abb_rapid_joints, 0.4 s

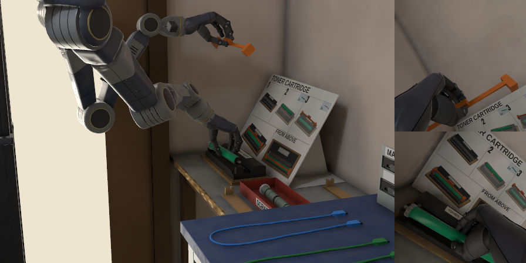R joints -40 50 -30 33 -18 -55 73, 555 211 64, 13 8 -99, 99 2 13, 19, tips 15 28 125, 22 62 126, 4 63 125, -12 63 121, -27 59 109. L joints 14 20 -5 122 16 -56 -5, 561 218 406, 76 -9 -64, -65 0 -76, 7, tips 15 -35 124, 20 -57 126, 4 -58 125, -13 -58 122, -28 -54 109. Torso joints 673. Base. Camera -38 -1297 557, 30 92 -26, 95 -32 -1
T_ROB_R: MoveAbsJ [-40.1,50.1,-30.1,33.0,-18.2,-55.2,73.4], vmax, fine, tool0;
T_ROB_R: g_MoveTo 19.3;
T_ROB_R: Set_thumb [15.5,28.5,124.5];
T_ROB_R: Set_index [21.8,62.4,126.0];
T_ROB_R: Set_middle [4.1,63.1,125.3];
T_ROB_R: Set_ring [-11.9,63.4,121.4];
T_ROB_R: Set_little [-27.0,59.0,109.2];
T_ROB_L: MoveAbsJ [13.9,19.9,-5.2,122.1,16.3,-55.6,-5.0], vmax, fine, tool0;
T_ROB_L: g_MoveTo 6.9;
T_ROB_L: Set_thumb [14.6,-35.5,123.9];
T_ROB_L: Set_index [20.4,-56.9,126.0];
T_ROB_L: Set_middle [3.7,-57.8,125.1];
T_ROB_L: Set_ring [-12.6,-58.0,121.8];
T_ROB_L: Set_little [-27.8,-53.6,109.1];
Set_torso [673.2];
Set_base [0.0,0.0,0.0];

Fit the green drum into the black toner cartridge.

T_ROB_R: MoveAbsJ [-39.8,49.1,-30.1,32.7,-18.8,-52.6,75.4], vmax, fine, tool0;
T_ROB_R: g_MoveTo 4.4;
T_ROB_R: Set_thumb [15.6,39.3,121.7];
T_ROB_R: Set_index [21.3,55.4,124.0];
T_ROB_R: Set_middle [4.1,60.9,124.4];
T_ROB_R: Set_ring [-11.8,62.8,121.3];
T_ROB_R: Set_little [-27.0,58.8,109.1];
T_ROB_L: MoveAbsJ [14.0,19.8,-5.2,122.1,16.4,-55.6,-5.1], vmax, fine, tool0;
T_ROB_L: g_MoveTo 0.0;
T_ROB_L: Set_thumb [15.3,-53.5,117.0];
T_ROB_L: Set_index [20.0,-43.1,121.2];
T_ROB_L: Set_middle [3.9,-54.7,124.0];
T_ROB_L: Set_ring [-12.3,-56.8,121.6];
T_ROB_L: Set_little [-27.7,-53.5,109.1];
